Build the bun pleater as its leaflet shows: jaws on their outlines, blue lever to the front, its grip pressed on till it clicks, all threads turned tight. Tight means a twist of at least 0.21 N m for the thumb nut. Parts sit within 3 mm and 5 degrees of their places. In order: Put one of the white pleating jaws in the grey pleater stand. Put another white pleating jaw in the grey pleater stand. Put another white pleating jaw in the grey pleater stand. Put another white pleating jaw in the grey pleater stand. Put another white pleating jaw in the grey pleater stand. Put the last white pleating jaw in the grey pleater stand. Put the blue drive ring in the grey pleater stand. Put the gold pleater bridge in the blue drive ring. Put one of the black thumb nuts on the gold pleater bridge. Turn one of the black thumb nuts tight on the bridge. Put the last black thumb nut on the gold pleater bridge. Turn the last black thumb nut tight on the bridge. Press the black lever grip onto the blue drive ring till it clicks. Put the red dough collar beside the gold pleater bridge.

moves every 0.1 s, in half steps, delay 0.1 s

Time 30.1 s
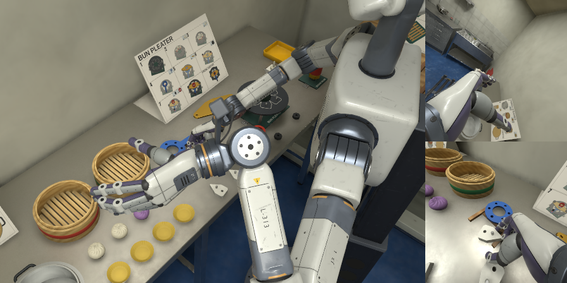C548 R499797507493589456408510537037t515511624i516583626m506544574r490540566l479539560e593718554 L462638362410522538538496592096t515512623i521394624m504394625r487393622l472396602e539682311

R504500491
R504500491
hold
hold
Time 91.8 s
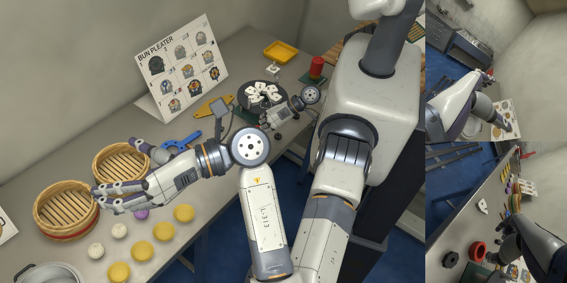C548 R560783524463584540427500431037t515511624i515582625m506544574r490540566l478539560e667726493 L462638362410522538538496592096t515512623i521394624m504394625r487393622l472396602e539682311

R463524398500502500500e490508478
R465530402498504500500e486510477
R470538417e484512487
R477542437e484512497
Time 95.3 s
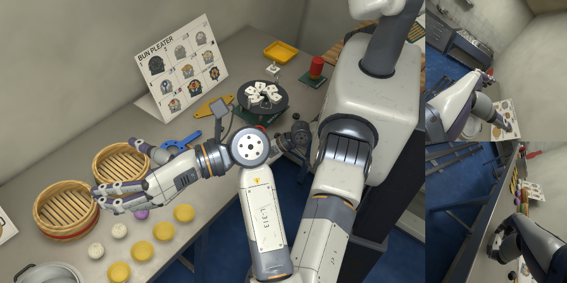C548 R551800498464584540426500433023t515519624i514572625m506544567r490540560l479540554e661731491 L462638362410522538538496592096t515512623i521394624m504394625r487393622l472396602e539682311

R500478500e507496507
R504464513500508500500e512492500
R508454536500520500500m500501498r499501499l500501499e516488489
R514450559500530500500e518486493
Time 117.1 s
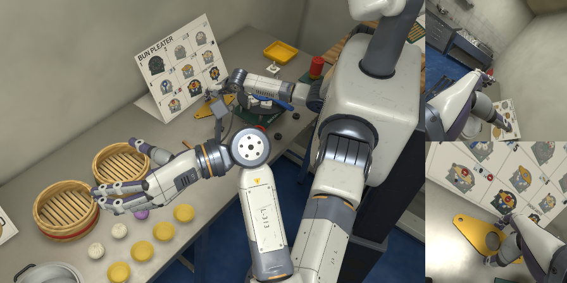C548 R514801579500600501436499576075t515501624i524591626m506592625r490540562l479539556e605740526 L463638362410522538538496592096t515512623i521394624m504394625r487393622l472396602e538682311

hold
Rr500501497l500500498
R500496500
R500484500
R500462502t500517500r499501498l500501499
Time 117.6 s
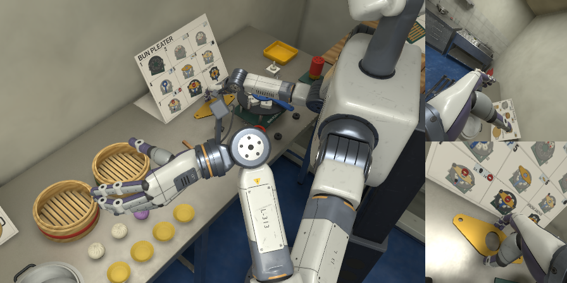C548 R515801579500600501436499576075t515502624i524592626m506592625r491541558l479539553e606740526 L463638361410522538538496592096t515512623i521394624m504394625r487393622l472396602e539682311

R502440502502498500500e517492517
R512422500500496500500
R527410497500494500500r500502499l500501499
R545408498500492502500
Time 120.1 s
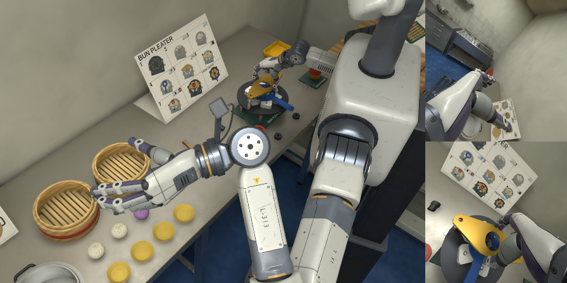C548 R564767577499600501425499566075t515502624i524592626m506592625r490543556l478541551e658724527 L462638362410522538538496592096t515512623i521394624m504394625r487393622l472396602e538682311

R500504498
R500506500
R500508500
R500508500
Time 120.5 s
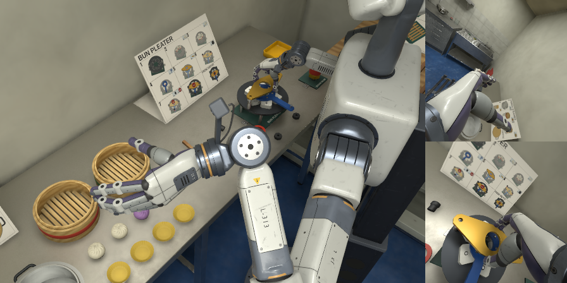C548 R564768577498600500426498567075t515502624i524592626m506592625r490543556l478541551e658725526 L462638362410522538538496592096t515512623i521394624m504394625r487393622l472396602e539682311

R500508500
R500508500
R500512498
R500514498
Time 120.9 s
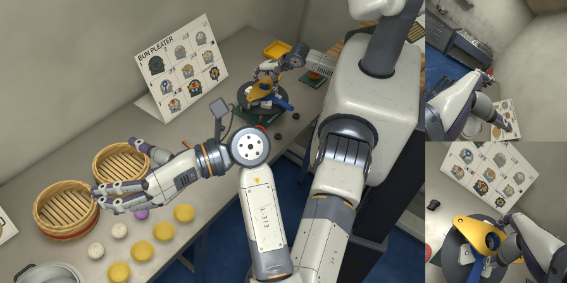C548 R564770577498600500426498567075t515502624i524592626m506592625r490543556l478541551e658725526 L462638362410522538538496592096t515512623i521394624m504394625r487393622l472396602e539682311

R500516500
R500514500t502517500i500491500l500501500
R500514500
R500510500t501518499i500493499m500493499
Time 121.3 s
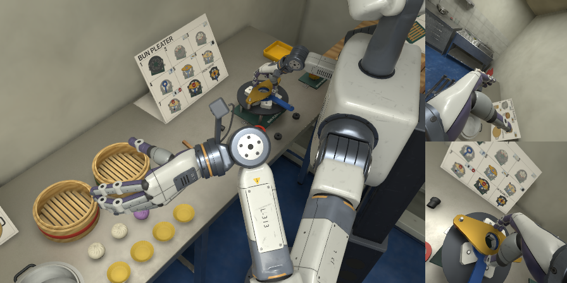C548 R564774576498600501426498567066t514505625i523585626m506586625r490543556l478541551e658726525 L463638362410522538538496592096t515512623i521394624m504394625r487393622l472396602e538682311

R498508502t501519499i500494500m500494500
Rm500493500
Rm500495500
hold
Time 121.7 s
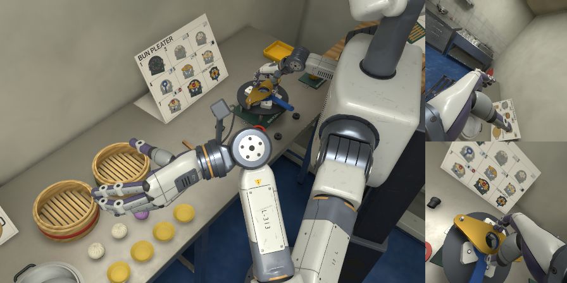C548 R564774576498600501426497567062t514506624i524582626m506582625r490543556l478542551e658726524 L463638361410521538538496592096t515512623i521394624m504394625r487393622l472396602e538682311

R497502504
R497492504
R495484503
R493474505
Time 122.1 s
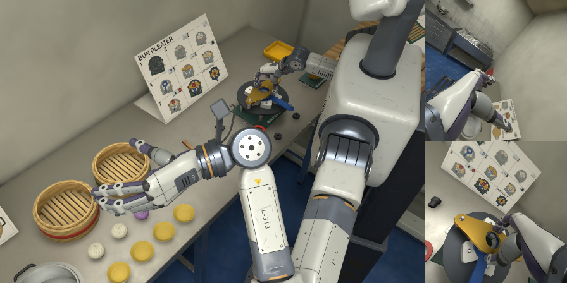C548 R564773576498600501426498567056t514508625i524579626m506579624r490543556l478542551e658726524 L463638361410521538538496592096t515512623i521394624m504394625r487393622l472396602e539683311

R493472505i500499500
R495472505
R498484502t501514498i499491499m500492499
R500492500t501511498i499490499m500490499
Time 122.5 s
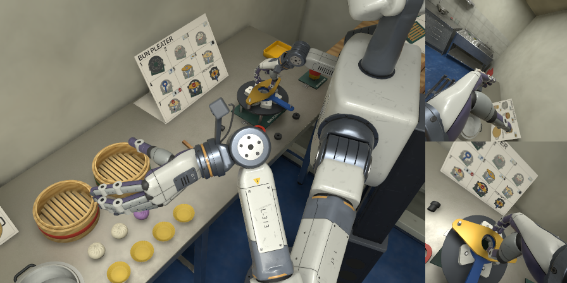C548 R563768577498600501426498567041t515523624i524578626m506579624r490543556l478542551e658725526 L462638362410522538538496592096t515512623i521394624m504394625r487393622l472396602e539682311

Rt499500501i500495500m500496501r500497510l501497509
Rt499497501i501496500m500498501
Rt499497502i501497501m500498502l501498507
Rt500501500i500495500m500496500
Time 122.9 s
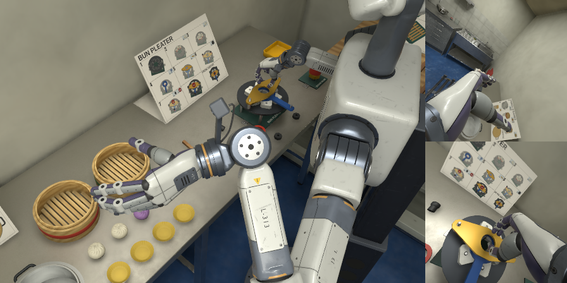C548 R564767577498600501426498567029t515527624i524570625m506572625r490540564l479539559e658725526 L463638362410522538538496592096t515512623i521394624m504394625r487393622l472396602e539682311

Rt500503500i500495500m500495500r500500501
Rt500504500i500494500m500495500
Ri500495500m500495500
Rt500503500i500495500m500495500
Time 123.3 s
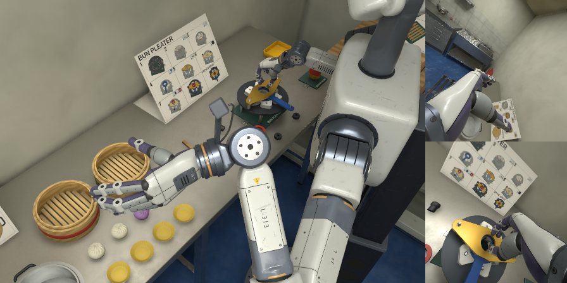C548 R564767577498600501426498567020t515530624i524563626m506566625r490540566l479539559e658725526 L462638362410522538538496592096t515512623i521394624m504394625r487393622l472396602e538682311

Rt500503500i500494500m500495500
Rt500503500i500494500m500495500
Rt500503500i500494500m500495500
Rt500504500i500494500m500495500
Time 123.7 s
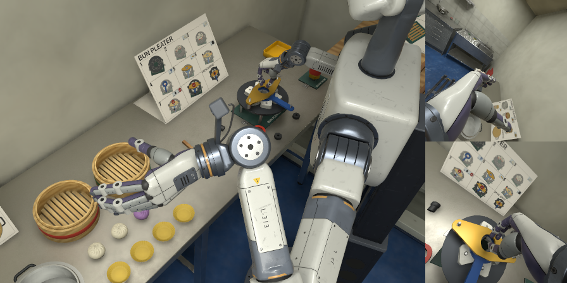C548 R564767577498600501426498567010t515533624i524556626m506560625r490540566l479539559e658725526 L462638362410522538538496592096t515512623i521394624m504394625r487393622l472396602e539682311

Ri500495500m500495500
Ri500498500m500497500
Rt499487500i500518500m500514500
Rt499475500i502529500m500528500
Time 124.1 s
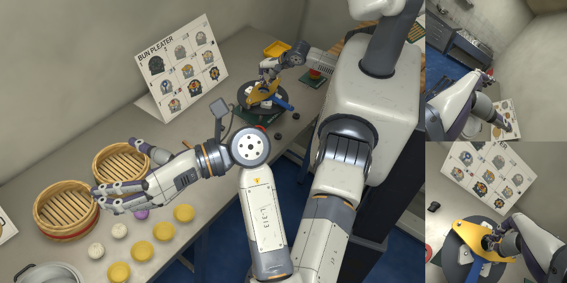C548 R564767577498600501426498567002t515536624i524552626m506555625r490540566l479539559e658725526 L462638362410522538538496592096t515512623i521394624m504394625r487393622l472396602e539682311

Rt500464500i500538499m500533500
Rt500468500i499534499m500532500
hold
Rm500511499
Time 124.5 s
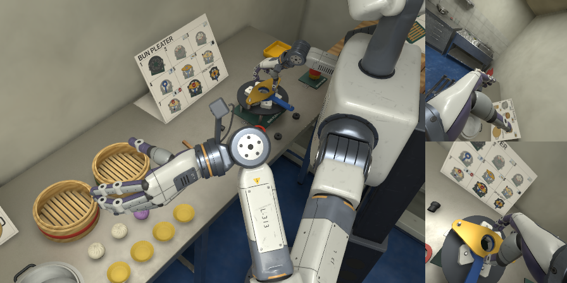C548 R564767577498600501426498567080t515499625i524594626m506593626r490540566l479539559e658725526 L462638362410522538538496592096t515512623i521394624m504394625r487393622l472396602e539682311

hold
hold
hold
R500510502499498496500
R499518504497498493500
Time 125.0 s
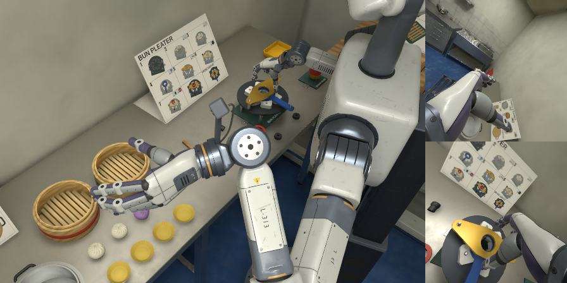C548 R564768577498600500426499567091t515494624i523600626m506600625r490540566l479539559e658725526 L462638362410522538538496592096t515512623i521394624m504394625r487393622l472396602e539682311

R499516504
R500506500498500498500
hold
hold
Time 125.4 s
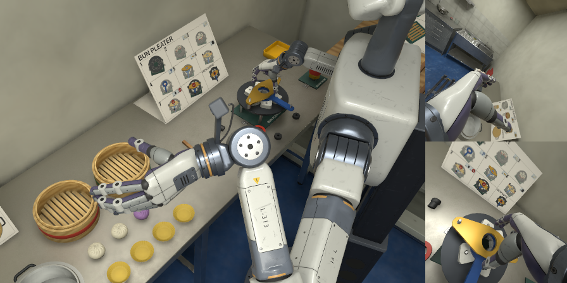C548 R564770577502600499425502566091t515494624i523600626m506600625r490540566l479539559e657725528 L462638362410522538538496592096t515512623i521394624m504394625r487393622l472396602e539682311

R500500500
hold
hold
hold
R498514500
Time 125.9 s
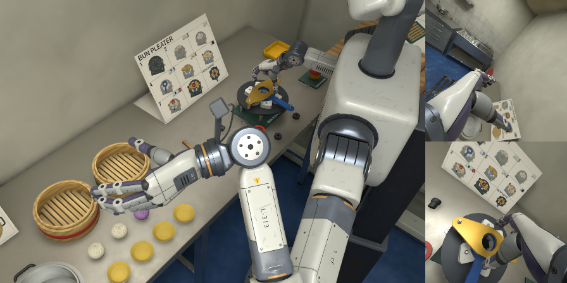C548 R564770577502600499425502566091t515494624i523600626m506600625r490540566l479539559e657725528 L462638362410522538538496592096t515512623i521394624m504394625r487393622l472396602e538682311

R498526500502500500500
R498528500
R500520500
R500510500
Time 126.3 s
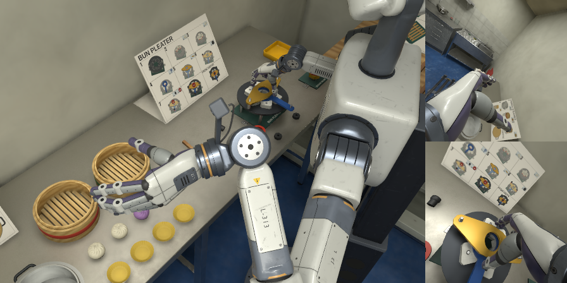C548 R563774577502600500425501566091t515494624i523600626m506600625r490540566l479539559e656726527 L462638362410522538538496592096t515512623i521394624m504394625r487393622l472396602e538682311

R500504500
hold
Rt500504500i500496500m500494500
hold
Rt500504500i500496500
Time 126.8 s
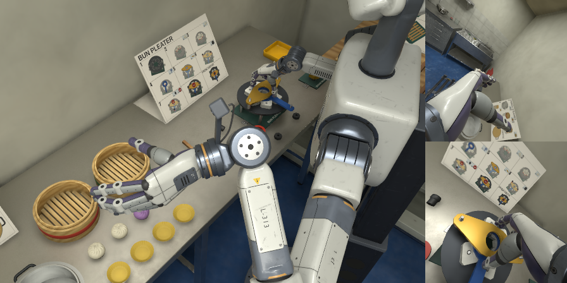C548 R563775577502600500425501566089t515495625i523599626m506599625r490540566l479539559e656726526 L462638362410522538538496592096t515512623i521394624m504394625r487393622l472396602e539682311

Rt500504500i500496500m500495500
Rt500504500i500496500m500495500
Rt500504500i500496500m500495500
Rt500499500i500496500m500500501
Rt500504500i500499500m500498500
Rt500511501i500497501m500495500r500500498l500501498
Rt501518501i500495501m500492499r500500497l501500497
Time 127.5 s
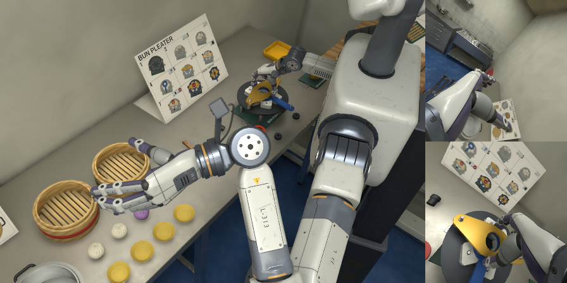C548 R563775577502600500425501566078t515499624i523591625m506592626r490540566l479539559e656726526 L462638362410522538538496592096t515512623i521394624m504394625r487393622l472396602e539682311

Ri500493501
Ri500492500m500491499r500500497l501500497
Rt500516500r500500497
Rl500500498
Rr500500497l500500498
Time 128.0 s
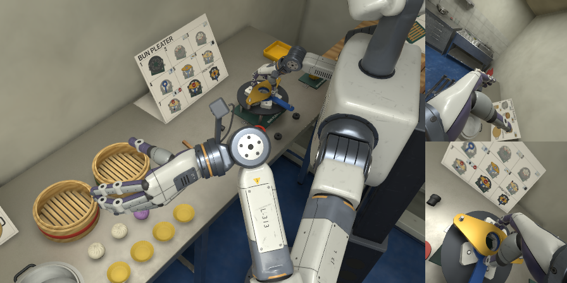C548 R563775577502600500425501566075t515501625i524591626m506591625r490540561l479539555e656726526 L462638362410522538538496592096t515512623i521394624m504394625r487393622l472396602e539682311

hold
R500496500i499493500r500501497l500501498
R500490500
R500486500
R500484500r499501498l500501499
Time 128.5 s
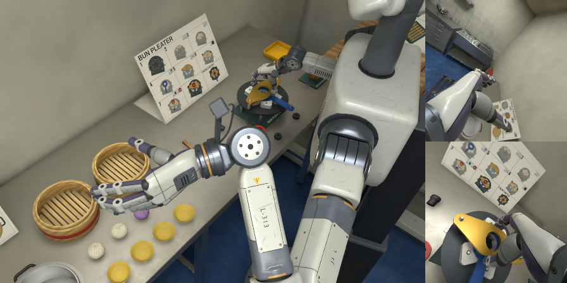C548 R563774577502600500425501566075t515501625i523591625m506591625r490541558l479540553e656726526 L462638362410522538538496592096t515512623i521394624m504394625r487393622l472396602e539682311

R500482500
R500480500
R500482500
R500484500r500502499l500501499
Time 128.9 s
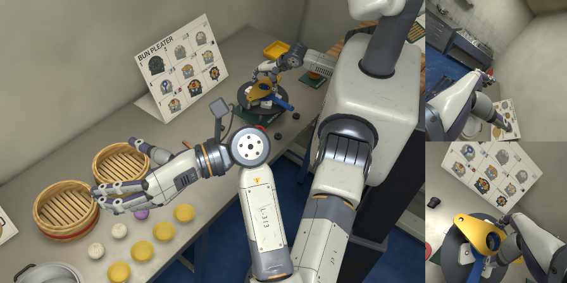C548 R563771577502600500425501566075t515501625i523591625m506591625r490541556l478541552e656725527 L462638362410522538538496592096t515512623i521394624m504394625r487393622l472396602e539682311

R500484500
R500484500
R502486498
R504492499501500504500
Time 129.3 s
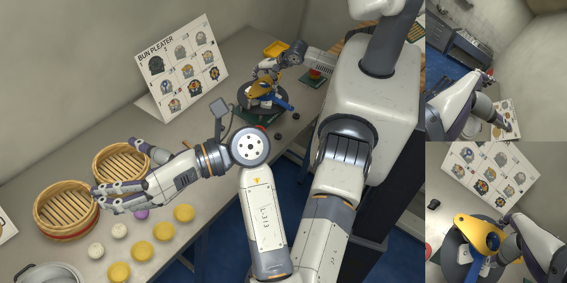C548 R563768577502600500425501566075t515501625i523591625m506591625r490543556l478542551e657724528 L462638362410522538538496592096t515512623i521394624m504394625r487393622l472396602e538682311

hold
R502500498502500502500
hold
hold
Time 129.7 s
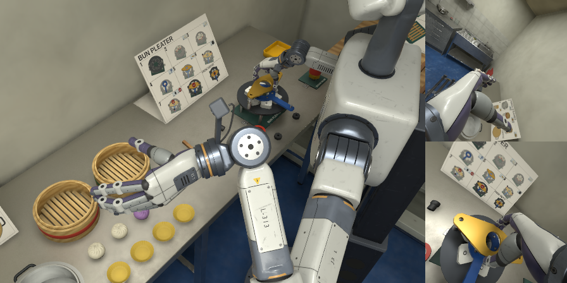C548 R564768577500600501425499566075t515501625i523591625m506591625r490543556l478542551e658724527 L463638362410522538538496592096t515512623i521394624m504394625r487393622l472396602e539682311

hold
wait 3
R498498498500500498500
R496500497499500496500
R496502497499500496500
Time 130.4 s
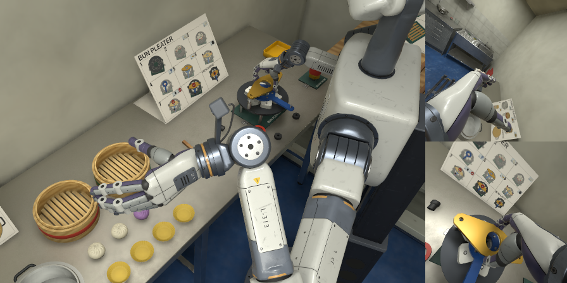C548 R564768577500600501425500566075t515501625i523591625m506591625r490543556l478542551e658724527 L462638362410522538538496592096t515512623i521394624m504394625r487393622l472396602e539682311

R498506500
R500506500
R502506500
R500506498
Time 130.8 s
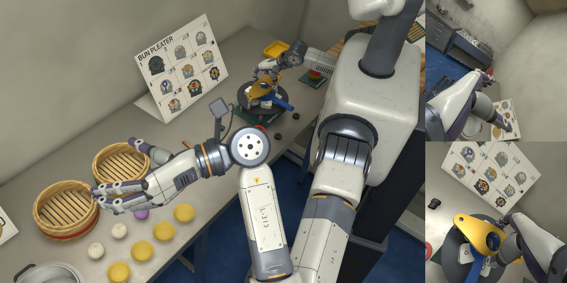C548 R563769577502600500425501566075t515501625i523591625m506591625r490543556l478542551e657725528 L462638362410522538538496592096t515512623i521394624m504394625r487393622l472396602e539682311

R500508498
R500510500
R500514500
R500514500
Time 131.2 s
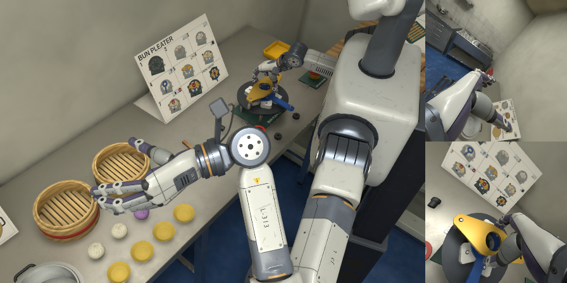C548 R564771577502600500425501566075t515501625i523591625m506591625r490543556l478542551e657725527 L462638362410522538538496592096t515512623i521394624m504394625r487393622l472396602e539682311

R500514500
R500514500
R500512498
R500512498
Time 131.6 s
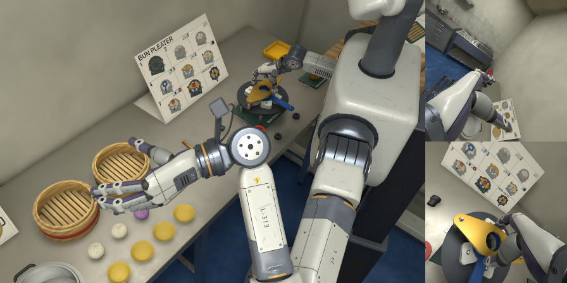C548 R563774577502600501425501566075t515501624i523591625m506591625r490543556l478542551e656726526 L463638362410522538538496592096t515512623i521394624m504394625r487393622l472396602e539682311

hold
hold
R502506500
R504502501
R502502500
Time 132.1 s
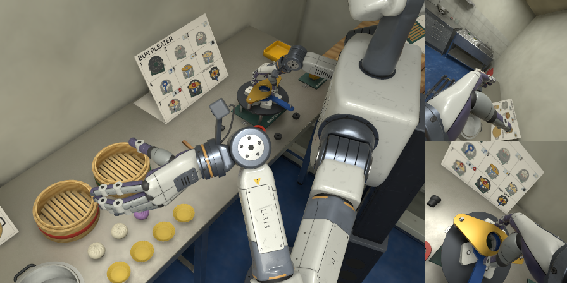C548 R563774577501600501425501566075t514501624i523591625m506591625r490543556l478542551e656726526 L463638361410522538538496592096t515512623i521394624m504394625r487393622l472396602e539683311

R500502500
hold
R498502498
hold
R501502496
R502502498
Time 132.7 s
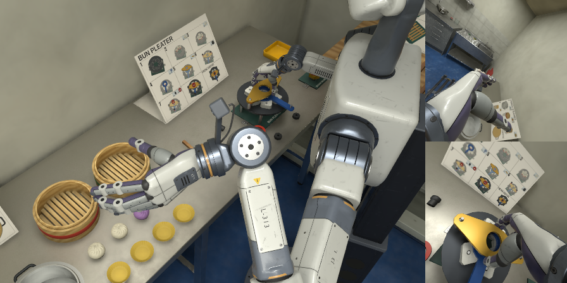C548 R563774577502600501425501566075t514501624i523591625m506591625r490543556l478542551e656726526 L463638362410522538538496592096t515512623i521394624m504394625r487393622l472396602e539682311

hold
R502502500
hold
R502504500
R500506500
R500508500
R500510500
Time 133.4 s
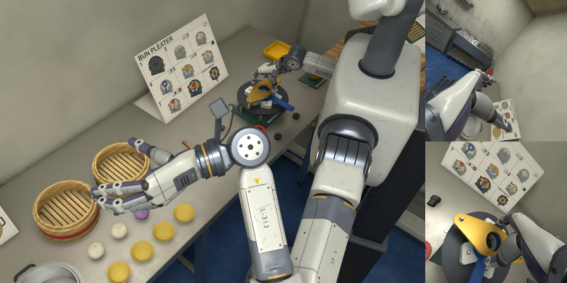C548 R563774577502600501425501566075t514501624i523591625m506591625r490543556l478542551e656726526 L462638361410522538538496592096t515512623i521394624m504394625r487393622l472396602e539682311

Rt502516501i500493501m500492500
hold
hold
R502500498
R502490498
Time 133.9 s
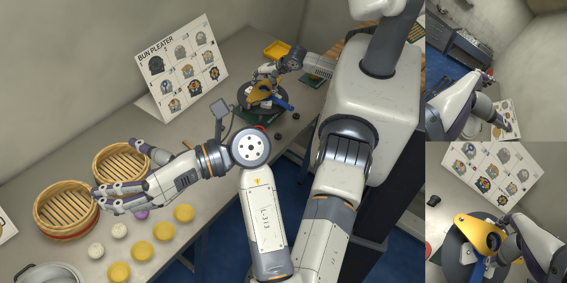C548 R563774577502600501425501566075t515501625i523591626m506591625r490543556l478542551e656726526 L463638361410521538538496592096t515512623i521394624m504394625r487393622l472396602e539682311

R500482500
R498474500
R500470498
R500474498
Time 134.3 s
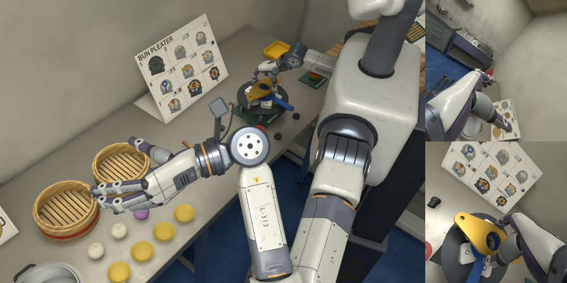C548 R564771577502600500425501566075t515502625i523592626m506592625r490543556l478542551e657725527 L462638362410522538538496592096t515512623i521394624m504394625r487393622l472396602e538682311

R498482500
hold
hold
hold
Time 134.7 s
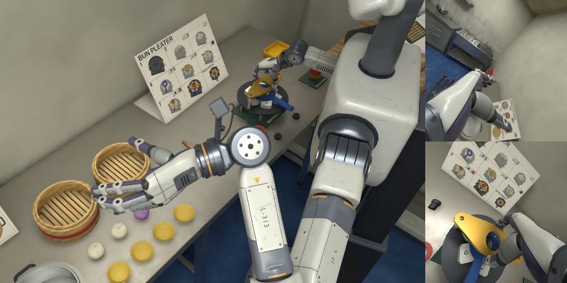C548 R563768577502600500425501566075t516502625i523592626m506592625r490543556l478542551e657725528 L462638362410522538538496592096t515512623i521394624m504394625r487393622l472396602e539682311

hold
R502498500503500496500
R500498500505500495500
R498502500
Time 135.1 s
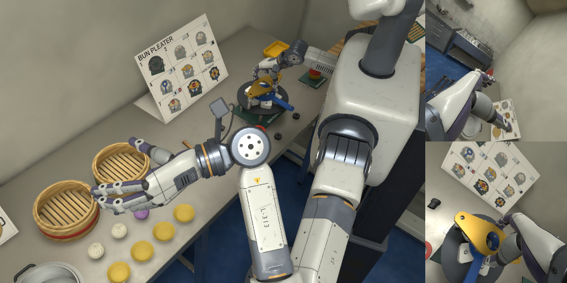C548 R564768577504600501425502566075t516502625i523592626m506592625r490543556l478542551e657725528 L463638362410522538538496592096t515512623i521394624m504394625r487393622l472396602e538682311

R500504500
R500508500500500498500t499515500
R500508500
R500508500
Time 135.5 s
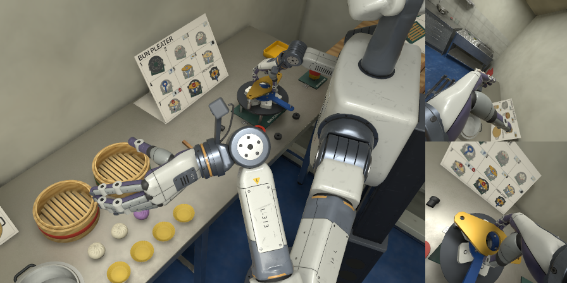C548 R563769577505600503425502566075t516502625i523592626m506592625r490543556l478542551e656725528 L462638362410522538538496592096t515512623i521394624m504394625r487393622l472396602e538682311

R500508498
R500510498
R500512498
R500512500
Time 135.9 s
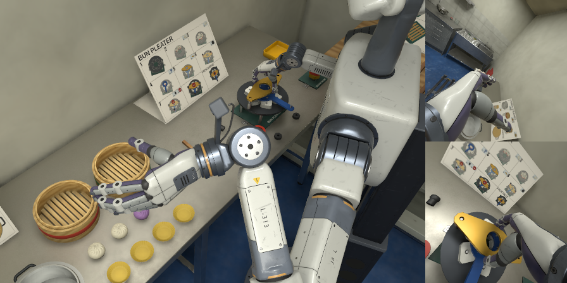C548 R563771577505600503425502566075t515502625i523592626m506592625r490543556l478542551e656726528 L462638362410522538538496592096t515512623i521394624m504394625r487393622l472396602e539682311

R500514500
R500514500
R500514500
R500508500
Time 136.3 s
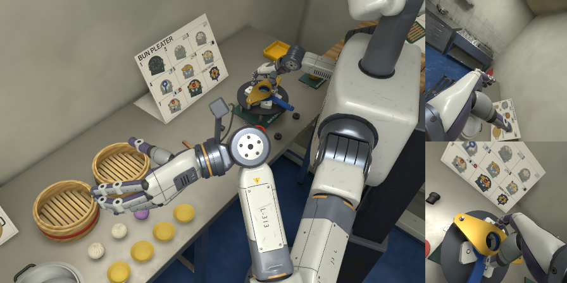C548 R563774577505600503425502566075t515501625i523592626m506592625r490543556l478542551e655726527 L462638362410522538538496592096t515512623i521394624m504394625r487393622l472396602e538682311

hold
hold
hold
R502494500
R502484498
